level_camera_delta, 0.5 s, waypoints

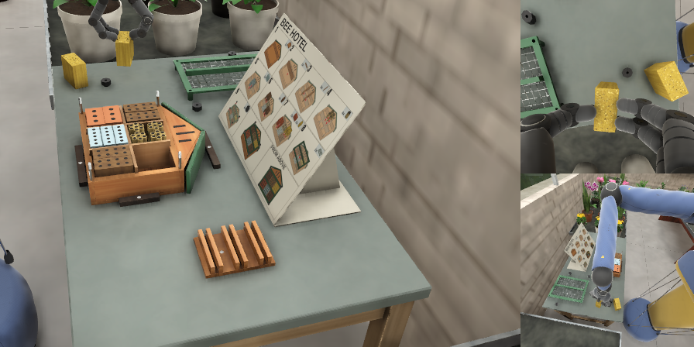R -319 640 1426, 3 100 1, -100 3 -5, 28, tips 0 -28 160, 15 23 160, -15 23 160. Base. Camera 754, 4 60 80, 100 -7 0

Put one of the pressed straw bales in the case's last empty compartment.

R528435408499523501486t500517491i500486494m500487494 B500501500
